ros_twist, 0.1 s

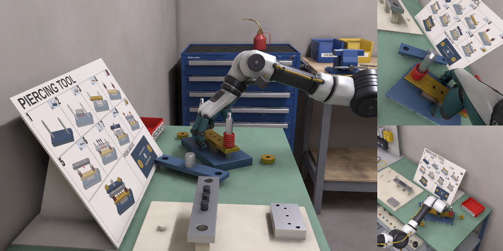R 553 -614 899, 0 0 -100, 100 -2 0, 58, tips 15 10 124, 23 82 125, 6 83 125, -10 40 66, -22 39 60. Base. Camera 1011 234 1263, -39 -87 -31, -91 42 -2

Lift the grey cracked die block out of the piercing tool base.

twist: {linear: {x: 0.000, y: 0.000, z: 0.000}, angular: {x: 0.00, y: 0.00, z: 0.00}}
gripper: {position: 0.049}
thumb: {thumb_x: 0.001, thumb_y: 0.017, thumb_z: -0.003}
index: {index_x: 0.000, index_y: -0.019, index_z: 0.000}
middle: {middle_x: 0.000, middle_y: -0.019, middle_z: 0.000}
ring: {ring_x: 0.000, ring_y: 0.000, ring_z: 0.000}
little: {little_x: 0.000, little_y: 0.000, little_z: 0.000}
cmd_vel: {linear: {x: 0.000, y: 0.000}, angular: {z: 0.00}}
